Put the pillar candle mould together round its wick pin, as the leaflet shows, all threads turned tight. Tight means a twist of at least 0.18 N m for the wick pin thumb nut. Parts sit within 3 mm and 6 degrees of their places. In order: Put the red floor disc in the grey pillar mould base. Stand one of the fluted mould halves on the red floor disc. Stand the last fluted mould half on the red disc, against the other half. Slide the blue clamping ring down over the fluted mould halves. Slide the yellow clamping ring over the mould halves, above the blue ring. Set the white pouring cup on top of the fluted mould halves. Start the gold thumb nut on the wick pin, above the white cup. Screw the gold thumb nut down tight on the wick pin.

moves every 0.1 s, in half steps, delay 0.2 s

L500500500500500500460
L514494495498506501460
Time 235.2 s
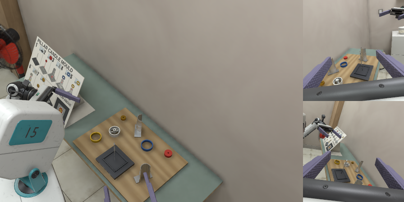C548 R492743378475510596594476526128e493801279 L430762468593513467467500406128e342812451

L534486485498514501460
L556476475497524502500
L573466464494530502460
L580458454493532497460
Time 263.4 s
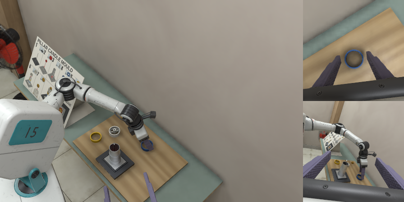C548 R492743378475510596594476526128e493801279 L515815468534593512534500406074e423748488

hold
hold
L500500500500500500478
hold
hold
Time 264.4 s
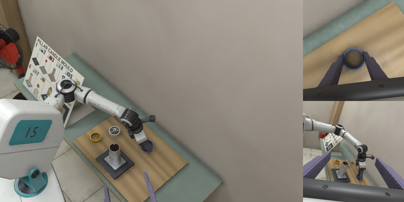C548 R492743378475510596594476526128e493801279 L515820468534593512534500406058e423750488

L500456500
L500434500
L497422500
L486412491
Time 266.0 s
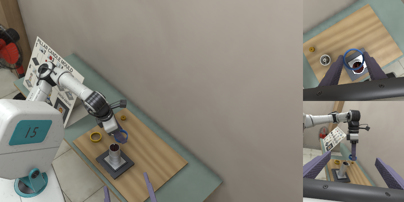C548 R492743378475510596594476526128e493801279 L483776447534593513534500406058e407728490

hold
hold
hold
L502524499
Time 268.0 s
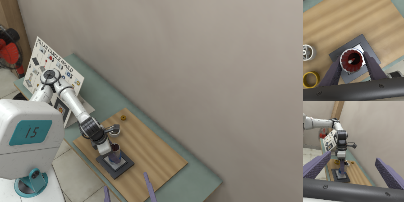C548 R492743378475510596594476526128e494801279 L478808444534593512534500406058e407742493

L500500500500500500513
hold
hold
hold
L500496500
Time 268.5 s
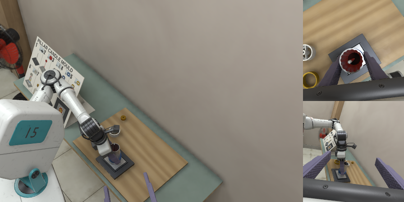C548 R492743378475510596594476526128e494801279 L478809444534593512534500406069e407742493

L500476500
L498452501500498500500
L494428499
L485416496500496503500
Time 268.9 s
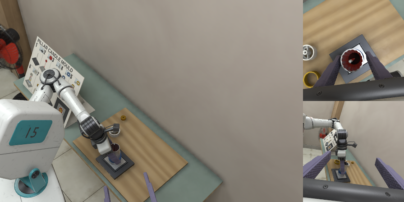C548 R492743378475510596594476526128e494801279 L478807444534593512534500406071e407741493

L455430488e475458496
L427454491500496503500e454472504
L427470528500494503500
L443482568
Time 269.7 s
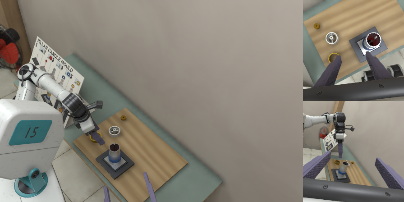C548 R492743378475510596594476526128e493801279 L460787455531594513539500408071e385738496

L479580560501496502500
L481574556500496503500
L486558542
L490540527501498502500
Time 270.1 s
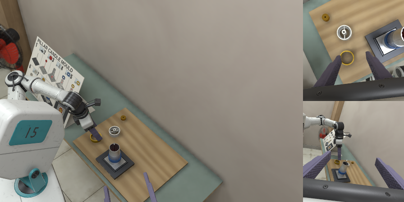C548 R492743378475510596594476526128e493801279 L454803472529595513542500409071e369749496

L495518514
L498504504
hold
L500500500
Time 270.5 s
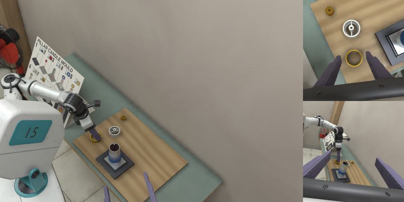C548 R492743378475510596594476526128e493801279 L452811477527595513543500410071e363752495

L500502500
L500518500
L500536500
L502540499
L500536500
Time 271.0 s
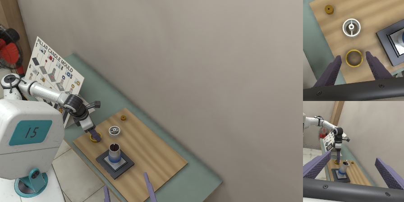C548 R492743378475510596594476526128e493801279 L452814477527595514543500410071e363752495

L500520500
hold
hold
L500500500500500500478
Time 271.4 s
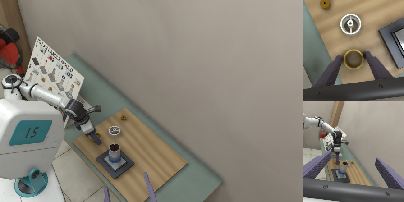C548 R492743378475510596594476526128e493801279 L452820477527595514543500410071e363754495

hold
hold
hold
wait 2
L499496498
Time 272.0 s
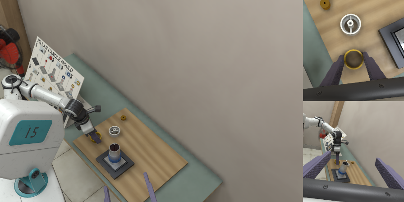C548 R492743378475510596594476526128e493801279 L452820477527595514543500410054e363754495

L499480498500500500494
L500458500
L501436502
L503422498e508478501
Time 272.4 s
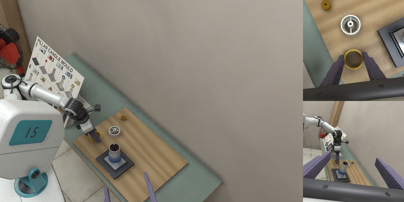C548 R492743378475510596594476526128e493801279 L452817477528595514543500410054e363753495

L511416487e524468505
L520412476e543464508
L529416464
L536422454
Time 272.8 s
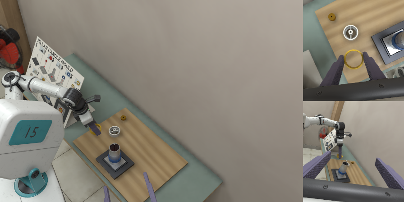C548 R492743378475510596594476526128e493801279 L453799475528595514543500410054e365749495

L538426450
L541430448
L548448440
L555470433
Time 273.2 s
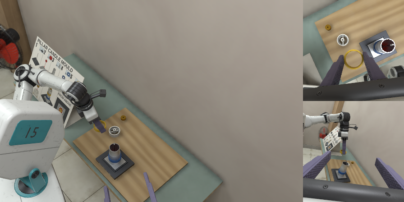C548 R492743378475510596594476526128e493801279 L460783467527595514543501410054e380739496

L556492430
L551508434e570470477
L540514449e552480480
L528508467
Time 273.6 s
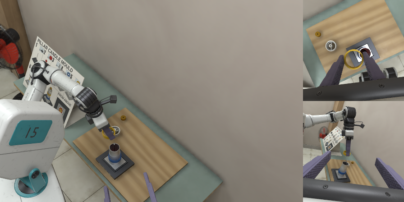C548 R492743378476510596594476526128e493801279 L471776452527595514543501410054e400730492

L513504483499500498500
L504502495
hold
hold
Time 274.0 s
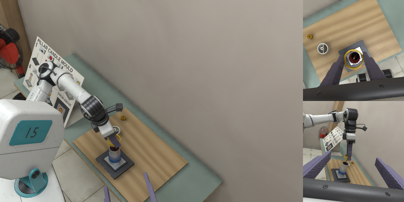C548 R492743378475510596594476526128e493801279 L478778444527595514544501410054e409727489

L498522501
L498544501
L500548500
L502540499
L500532500
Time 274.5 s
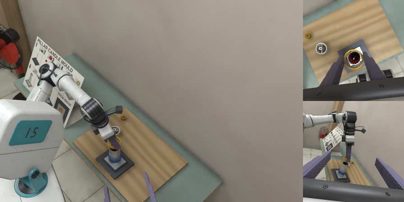C548 R492743378475510596594476526128e493801279 L478783444528595514544500410054e409729490

L498528501
L498534501
L500540500
L502534499
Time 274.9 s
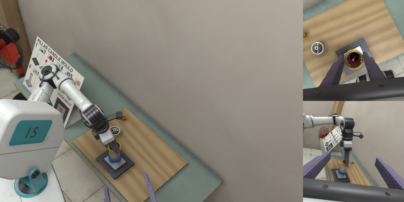C548 R492743378475510596594476526128e493801279 L478790444528595514543500410054e409733491

L500524500
L500512500
hold
hold
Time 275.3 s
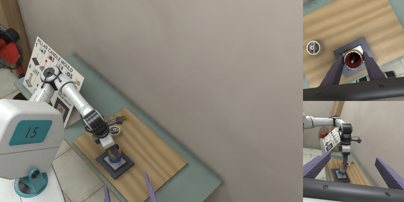C548 R492743378475510596594476526128e493801279 L478798444527595514543500410054e410736491

L500500500500500500518
hold
hold
hold
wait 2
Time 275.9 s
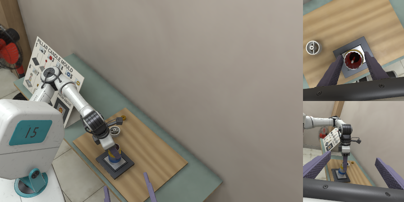C548 R492743378475510596594476526128e493801279 L478798444528595514544500410071e410736491

L503496500
L512482506500496500500
L526470516500490500500
L543476536500480500500e516486491
L551494557500470500500e516490491
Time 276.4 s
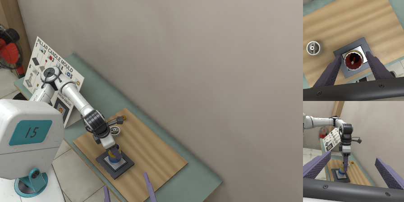C548 R492743378475510596594476526128e493801279 L479797445527595514545500411072e410736491

L521516576500468500500e489506505
L482534587502468499500e459526522
L463542591502468499500e443528527
L460542591500468500500
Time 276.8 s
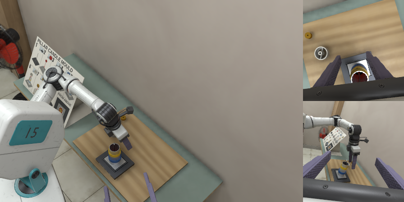C548 R492743378475510596594477526128e493801279 L487795456524595519561500421072e412734490

L460540588500468500500
L461540583502472499500
L470530564502478499500
L482520543500484500500
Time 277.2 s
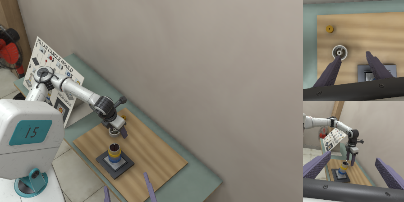C548 R492743378475510596594476526128e493801279 L479803474519595523577500436072e399741495

L491510521
hold
hold
hold
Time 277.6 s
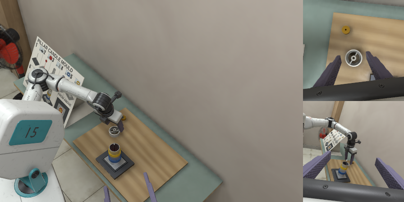C548 R492743378475510596594476526128e493801279 L473809487516595526586500449072e393744497

hold
L500514500
L502528499
L500532500
L500530500
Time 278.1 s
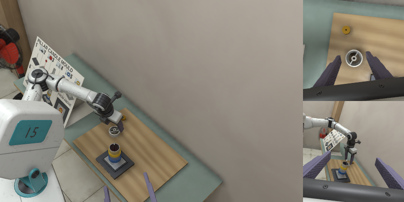C548 R492743378475510596594476526128e493801279 L473810487516595526586500449072e393745497

L500528500
L500524500
L500514500
hold
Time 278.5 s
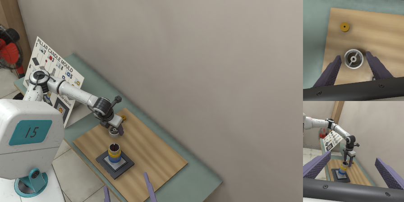C548 R492743378475510596594476526128e493801279 L473817487516595526586500449072e393747497

hold
L500500500500500500478
hold
hold
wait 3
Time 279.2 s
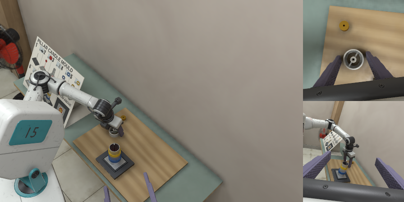C548 R492743378475510596594476526128e493801279 L474819487516595526586500449072e393748497

L500496500
L500480500
L500458500500502500494e496480498
L502438499500516500500e490472497
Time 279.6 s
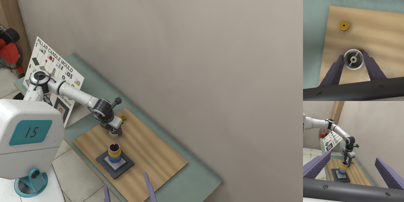C548 R492743378475510596594476526128e493801279 L473819487516595526586500449055e393748497

L504424495500532500500
L504416482500542500500
L504412468500546500500
L506416454501548502500
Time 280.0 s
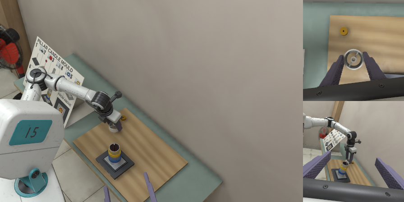C548 R492743378475510596594476526128e493801279 L474806487519595524579500438054e391743497

L507422441501548502500
L507426435500546500500
L508430433498546501500
L507448421498548501500e523474491
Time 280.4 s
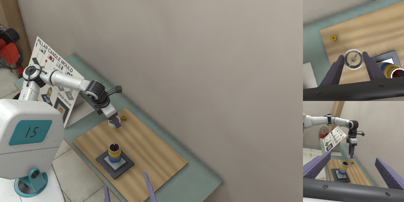C548 R492743378475510596594476526128e493801279 L475787477526595516551501414054e390738496

L509470410500550500500e525474490
L507494408499546498500
L508510415497540500500
L505514435498532501500
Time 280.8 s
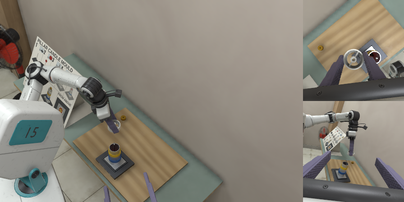C548 R492743378475510596594476526128e493801279 L477776459530595506516501401054e395732494

L503510456500522500500
L501506477
hold
L500500500498500501500
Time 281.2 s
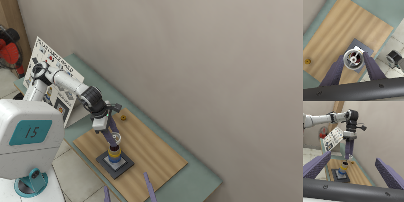C548 R492743378475510596594476526128e493801279 L478778444531595498491501400054e401731493

hold
hold
L501508502
L500516500
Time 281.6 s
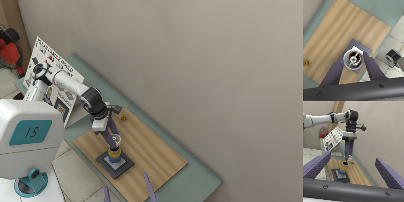C548 R492743378475510596594476526128e493801279 L478778443530595497490500400054e401731492

L500518500
L500518500
L500522500
L500526500
